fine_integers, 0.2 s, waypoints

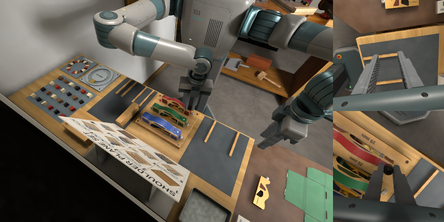R 435 101 85, 0 0 -100, -40 92 0, 20. L 492 407 169, 0 0 -100, 100 -2 0, 40. Base. Camera 870 210 649, -51 -28 -81, -51 86 3
43452,10101,8452,6396,-30720,6,2008,49247,40728,16927,22396,22002,-43,3981,0,0,0

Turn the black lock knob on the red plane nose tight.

43405,10180,8410,-1510,-31332,-2,0,49218,40730,16902,22403,22013,-23,3981,9,-12,-2
